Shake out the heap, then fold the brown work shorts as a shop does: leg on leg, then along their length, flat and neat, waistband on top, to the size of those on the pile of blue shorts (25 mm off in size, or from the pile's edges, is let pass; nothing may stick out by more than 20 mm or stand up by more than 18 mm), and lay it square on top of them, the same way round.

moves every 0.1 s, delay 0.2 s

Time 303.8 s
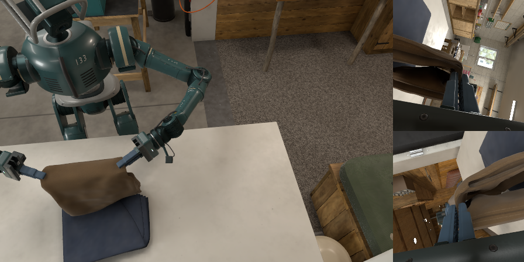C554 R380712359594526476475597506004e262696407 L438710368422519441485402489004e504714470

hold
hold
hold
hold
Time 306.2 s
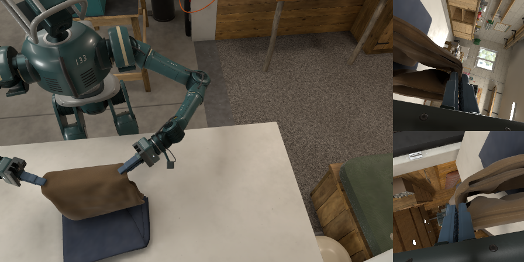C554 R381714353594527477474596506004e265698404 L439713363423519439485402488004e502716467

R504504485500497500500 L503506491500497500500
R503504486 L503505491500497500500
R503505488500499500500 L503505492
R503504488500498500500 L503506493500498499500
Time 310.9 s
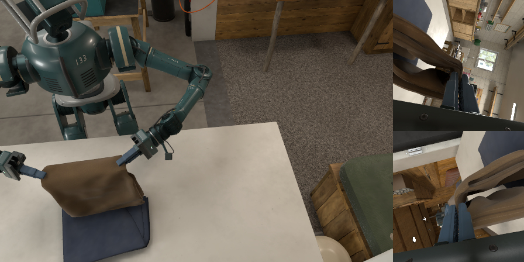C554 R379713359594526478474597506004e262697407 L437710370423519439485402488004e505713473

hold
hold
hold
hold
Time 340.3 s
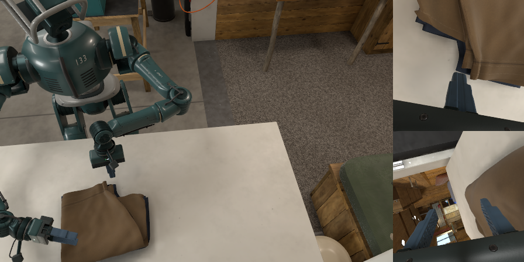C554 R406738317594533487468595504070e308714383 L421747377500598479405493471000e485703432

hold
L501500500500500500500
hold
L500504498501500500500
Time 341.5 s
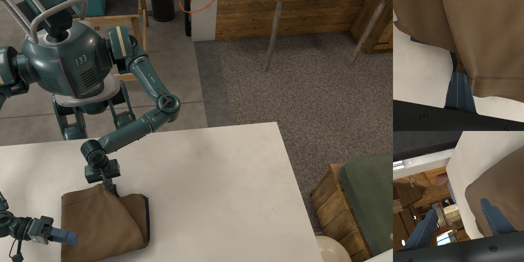C554 R406738317594533487468595504070e308714383 L420756370503599490404500473000e475705425

L500510499
L500510499
L500510499
L500507501
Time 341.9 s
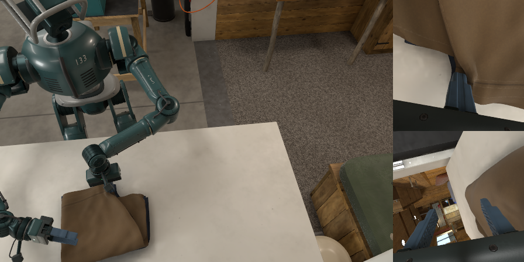C554 R406738317594533487468595504070e308714383 L420761369503599490404500473000e474707425

L499504503
L498504504
L498503506
L498504507
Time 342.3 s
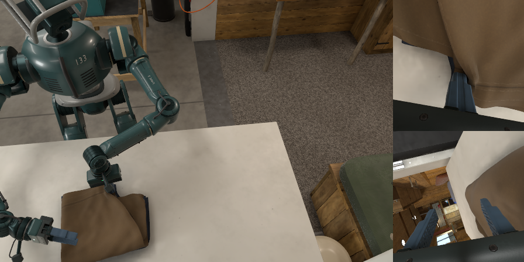C554 R406738317594533487468595504070e308714383 L420762369503599489404500473000e474708425

L499504507
L499503507
L498503506
L499504505
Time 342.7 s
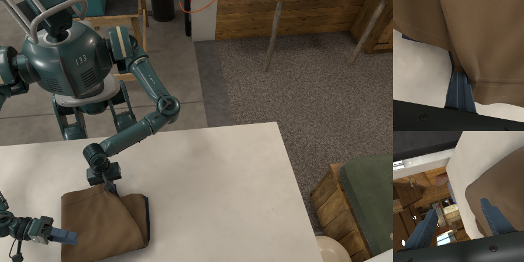C554 R406738317594532487468595504070e308714383 L419762371503599489404500473000e475708425

hold
hold
L500502503
L500496503
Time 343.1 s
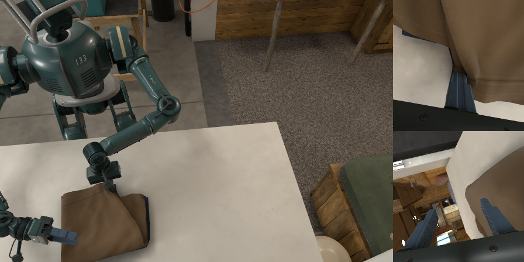C554 R406738317594532487468595504070e308714383 L419762372503599489404500473000e475708426

L500490503
L500486501501500500500
L501486501
L501490500
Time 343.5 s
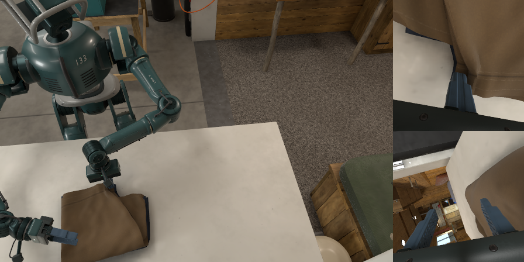C554 R406738317594533487468595504070e308714383 L419759373503599490404500473000e475708426

L499493500501500501500
L494496499
L489498498500500500500
L483499497
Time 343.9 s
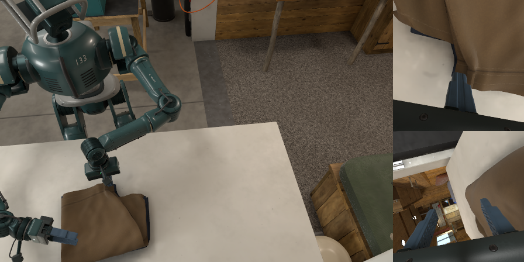C554 R406738317594533487468595504070e308714383 L419755373502600491404500473000e475705425

L480499496
L482499496
L486500497
L492502499
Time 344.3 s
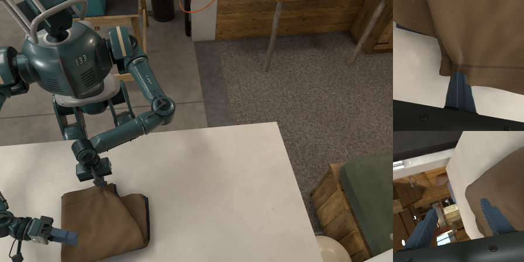C554 R406738317594533487468595504070e308714383 L411754372502600491404500473000e470705422

L497505500
L499508500
L499511500
L499514501
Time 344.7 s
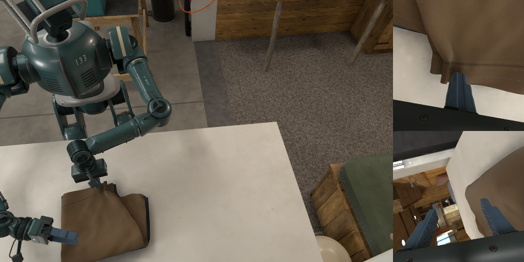C554 R406738317594533487468595504070e308714383 L408756372503600491404500473000e467706420

L500514501
L501509500
hold
hold
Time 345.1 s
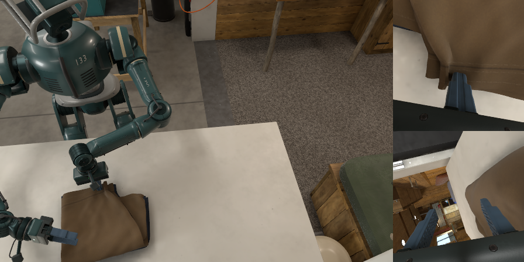C554 R406738317594533487468595504070e308714383 L408761372502600491404500473000e467708421

hold
L502502501500500500510
L503501501500500500511
L504501501
L503501500500500500509
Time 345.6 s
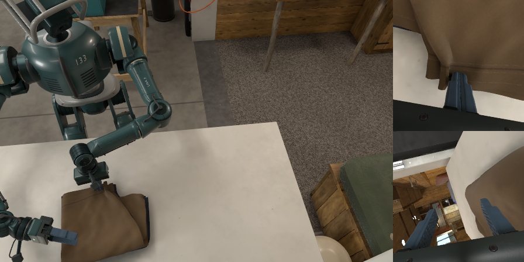C554 R406738317594532487468595504070e308714383 L408761372502600491404500473003e467709421

L504501500
L505501501500500499507
L505501501
L504501501500500500506
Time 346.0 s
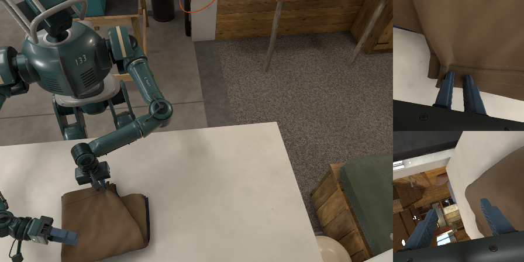C554 R406738317594532487468595504070e308714383 L409761372502600491404500473020e468708422

L504501501
L505501501500500500506
L505501500
L504501500500500499507
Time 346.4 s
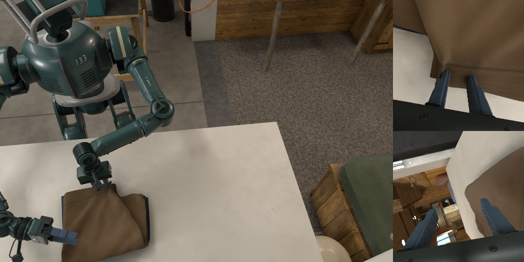C554 R406738317594532487468595504070e308714383 L411761372502599490404500473032e469708422

L504501501
L505501501
hold
hold
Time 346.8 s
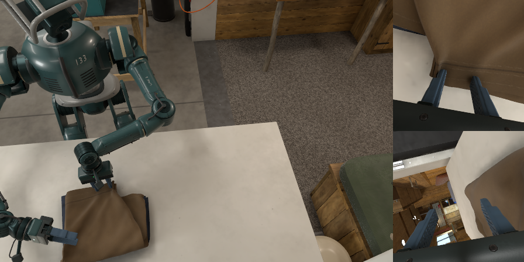C554 R406738317594532487468595504070e308714383 L412761372503599490404500474040e470708423

hold
R488501511501498502493
R477502522501497504485
R473502526500496505500
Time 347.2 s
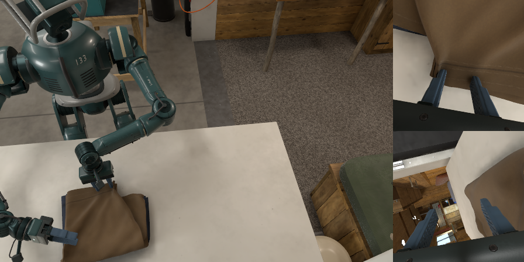C554 R406738318594533488467594504070e308714383 L412761372503599490404500474040e471708423

R475502526500496506489
R478503526501496506500
R481502526501496505493
R486502526501496505500
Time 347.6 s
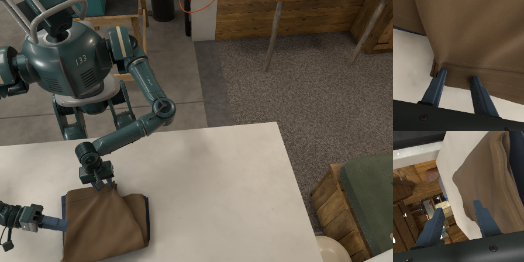C554 R394738329591540492460591503047e294712387 L412761372503599490404500474040e471708423

R490502526501497505495e483490506
R493504527e482491508
R495505528500499501497
R495507530500499500500
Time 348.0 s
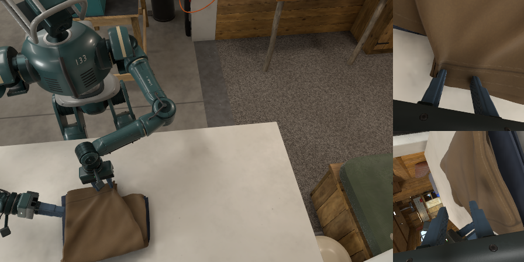C554 R388740342588547497453588502035e282707391 L412761372503599490404500474040e471708423

R496509530500500500496
R496510527
R497512525501499500496
R498512519
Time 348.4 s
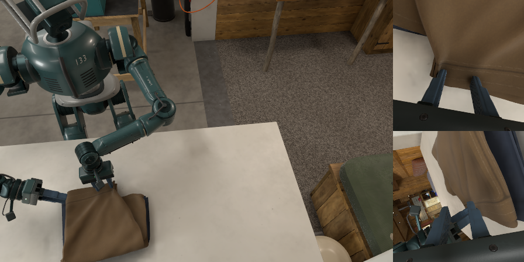C554 R387742354588547497453588501028e276707395 L412761372503599490404500474040e471708423

R498511512500500500500
R499510506
R500509502
R501509501
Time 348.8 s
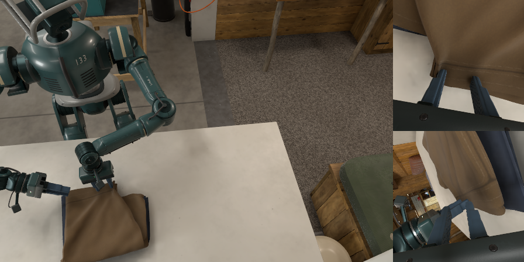C554 R385748362588547498453588502024e273708399 L412761372503599490404500474040e471708423

R500509500
R500509500
R500509500
R501509500
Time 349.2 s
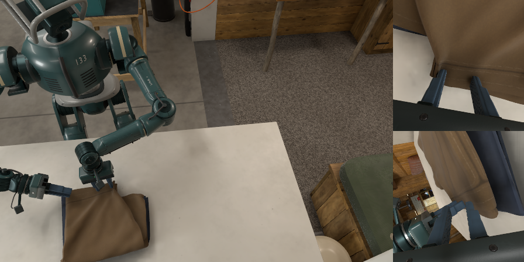C554 R386752362588547498453588502024e273710399 L412761372503599490404500474040e471708423

R501509500
R500510500
R500509500
R500505500
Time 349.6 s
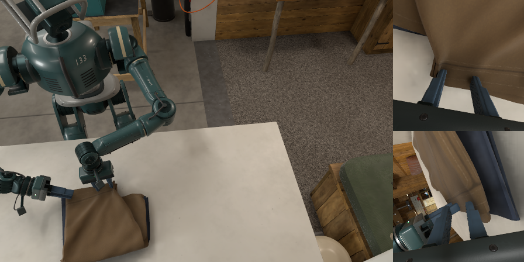C554 R386756362588547498453588501024e274711399 L412761372503599490404500474040e471708423

hold
R500501500
hold
hold
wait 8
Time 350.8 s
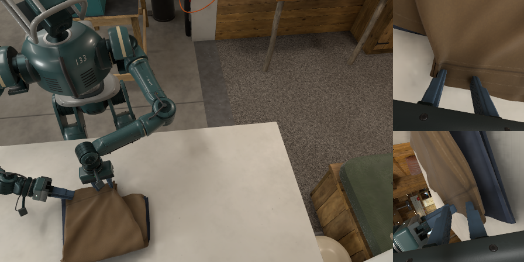C554 R386757362588547498453588501024e274713399 L412761372503599490404500474040e471708423

R500502499
hold
R501503500
R500503499500501500500
R498503499
R497503499
